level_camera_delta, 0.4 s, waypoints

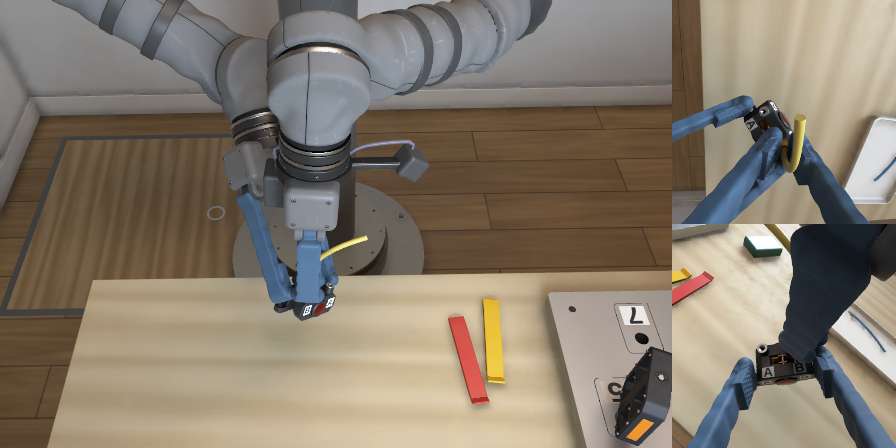R -47 603 397, 27 55 -79, -65 -50 -57, 54. L -39 572 373, -8 98 -19, -2 -19 -98, 6. Camera 698, -1 78 62, 100 2 0

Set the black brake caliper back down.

R500500500500500500489 L500500500500500500515
